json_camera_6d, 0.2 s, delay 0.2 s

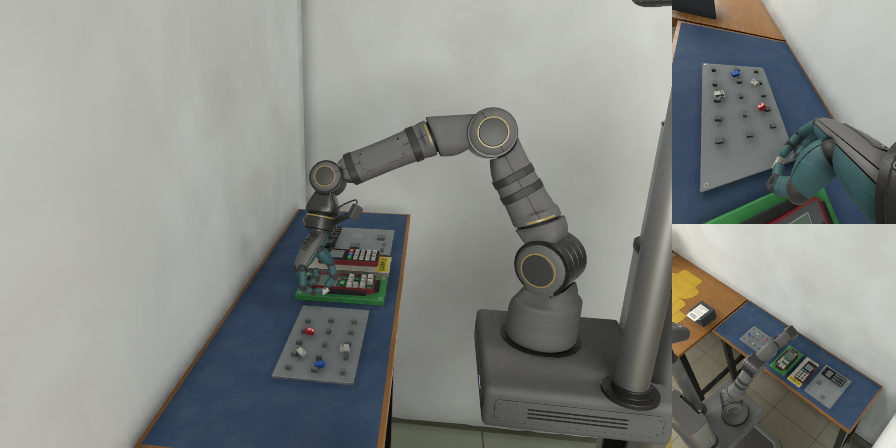R -23 129 1092, 38 90 22, -81 44 -38, 3, tips 14 26 91, 16 48 92, 6 36 58. Base. Camera 538, 0 -94 -35
{"arm": {"position": [-0.023, 0.129, 1.092], "rotation": [0.443, 0.034, -0.896, -0.812, 0.440, -0.384], "gripper": 0.003, "thumb": [0.014, 0.026, 0.091], "index": [0.016, 0.048, 0.092], "middle": [0.006, 0.036, 0.058]}, "base": [0.000, 0.000, 0.000]}

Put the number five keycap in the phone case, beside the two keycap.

{"arm": {"position": [-0.011, 0.111, 1.124], "rotation": [-0.366, 0.069, -0.928, -0.884, 0.288, 0.369], "gripper": 0.000, "thumb": [0.015, 0.030, 0.089], "index": [0.016, 0.045, 0.091], "middle": [0.006, 0.036, 0.059]}, "base": [0.000, 0.000, 0.000]}
